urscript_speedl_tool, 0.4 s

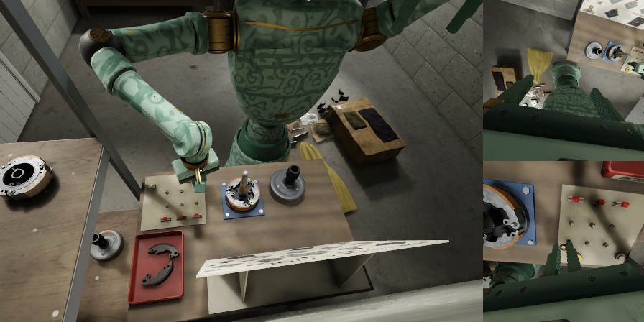R -88 619 333, -1 100 0, -89 -1 -45, 13. L 364 205 462, 0 100 -3, -99 -1 -14, 110. Base. Camera 1527, 5 83 56, 100 -6 0

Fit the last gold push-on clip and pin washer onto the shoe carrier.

speedl(in_tool([0.109, -0.106, -0.044, 0.02, 0.02, -1.46]), a=5) # right
rq_move(255) # right
speedl(in_tool([0.000, 0.000, 0.000, 0.00, 0.00, 0.00]), a=5) # left
rq_move(0) # left
set_base([0.000, 0.000, 0.000])
